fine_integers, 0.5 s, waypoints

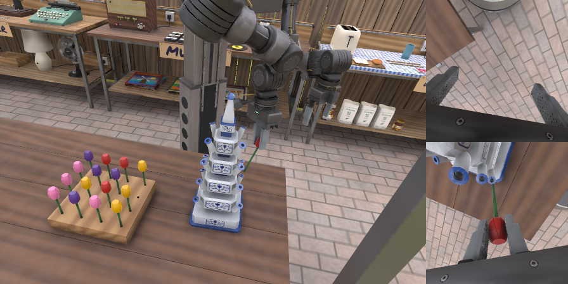R 446 -166 216, 12 -6 -99, -97 19 -12, 25. L 440 125 222, 0 0 -100, 0 100 0, 110. Camera 882 -688 691, -64 50 -59, 57 82 7
44558,-16556,21616,-19620,23785,-1811,2519,43961,12532,22225,-3,31414,0,11000

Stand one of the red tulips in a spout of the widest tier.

44613,-17149,20806,-19622,23777,-1801,2033,43973,12491,22206,5,31413,5,11000
